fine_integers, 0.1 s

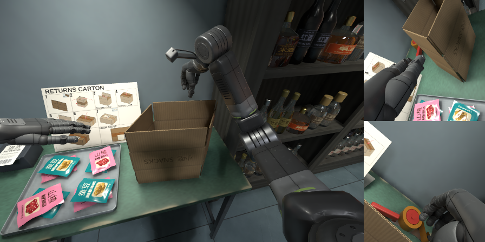R 568 -313 1092, 9 -2 -100, 98 -18 9, 40, tips 15 19 124, 21 74 126, 4 74 125, -12 75 122, -27 77 110. L 480 128 1038, 2 -5 -100, -42 91 -5, 30, tips 56 -104 74, 27 -144 96, 4 -153 102, -18 -145 97, -40 -122 85. Base. Head -27 35. Camera 103 -41 1368, 69 -38 -62, -46 -89 3
56772,-31334,109185,23588,19633,909,3998,1515,1933,12397,2117,7448,12553,425,7415,12509,-1233,7496,12156,-2725,7709,10965,47955,12783,103836,-6703,30564,-777,2963,5565,-10373,7417,2685,-14372,9646,440,-15301,10176,-1763,-14502,9738,-3980,-12250,8542,0,0,0,-4765,6106

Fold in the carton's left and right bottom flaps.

56585,-31454,109215,23201,19922,997,4116,1519,1771,12397,2115,7551,12552,423,7574,12511,-1232,7599,12154,-2723,7818,10964,48073,12557,103876,-6638,30584,-772,2999,5565,-10373,7416,2689,-14369,9666,439,-15303,10171,-1777,-14437,9707,-3986,-12264,8501,6,8,1,-4753,6105
